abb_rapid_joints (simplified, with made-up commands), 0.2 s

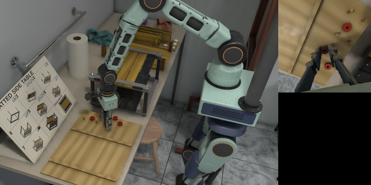R joints -8 57 11 103 -24 22 -4, 483 137 35, 0 0 -100, 65 -76 0, 23. Torso joints 444. Camera 135 1094 1049, 17 -76 -63, -96 -27 7
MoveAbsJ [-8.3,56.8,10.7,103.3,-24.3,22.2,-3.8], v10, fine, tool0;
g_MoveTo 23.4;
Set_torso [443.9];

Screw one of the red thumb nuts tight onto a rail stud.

MoveAbsJ [-7.4,53.8,11.7,104.5,-23.7,24.1,-4.3], v150, fine, tool0;
g_MoveTo 17.8;
